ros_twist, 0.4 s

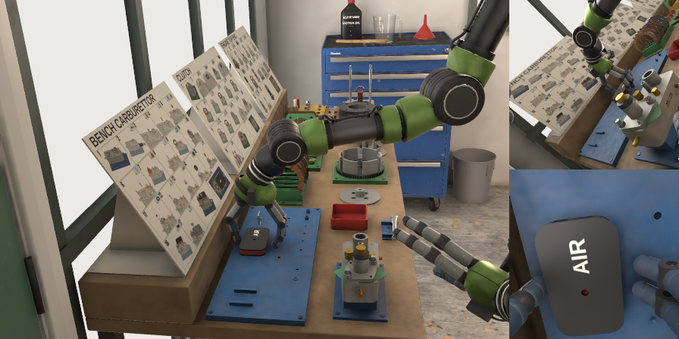R 640 -203 17, 0 0 -100, -98 18 0, 68, tips 0 -45 146, 12 40 147, -12 39 147. L 380 136 163, 56 -83 6, -51 -40 -76, 126, tips 0 75 145, 12 -74 147, -12 -74 147. Base. Camera 622 869 608, 1 -93 -37, -100 1 -6

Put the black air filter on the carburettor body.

right_twist: {linear: {x: 0.000, y: 0.000, z: 0.000}, angular: {x: 0.00, y: 0.00, z: 0.00}}
right_gripper: {position: 0.062}
right_thumb: {thumb_x: 0.000, thumb_y: 0.000, thumb_z: 0.000}
right_index: {index_x: 0.000, index_y: -0.013, index_z: 0.000}
right_middle: {middle_x: 0.000, middle_y: -0.014, middle_z: 0.000}
left_twist: {linear: {x: 0.000, y: 0.000, z: 0.000}, angular: {x: 0.00, y: 0.00, z: 0.00}}
left_gripper: {position: 0.126}
left_thumb: {thumb_x: 0.000, thumb_y: 0.000, thumb_z: 0.000}
left_index: {index_x: 0.000, index_y: 0.000, index_z: 0.000}
left_middle: {middle_x: 0.000, middle_y: 0.000, middle_z: 0.000}
cmd_vel: {linear: {x: 0.000, y: 0.000}, angular: {z: 0.000}}
